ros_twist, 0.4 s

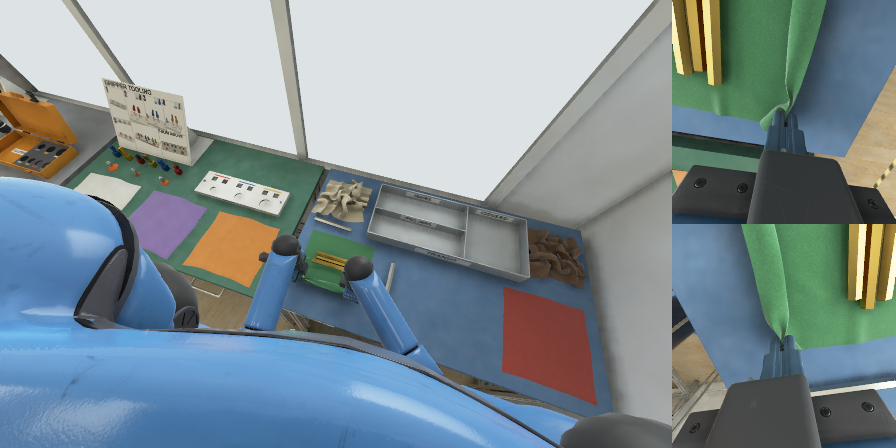R 337 34 43, 0 0 -100, 100 -3 0, 2. L 342 237 44, 1 0 -100, -100 2 -1, 2. Base. Camera 94 20 896, 49 15 -86, 29 -96 0

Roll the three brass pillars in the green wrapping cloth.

right_twist: {linear: {x: -0.040, y: -0.001, z: -0.038}, angular: {x: 0.00, y: 0.00, z: 0.00}}
right_gripper: {position: 0.000}
left_twist: {linear: {x: -0.041, y: 0.001, z: -0.037}, angular: {x: 0.00, y: 0.00, z: 0.00}}
left_gripper: {position: 0.000}
cmd_vel: {linear: {x: 0.000, y: 0.000}, angular: {z: 0.000}}
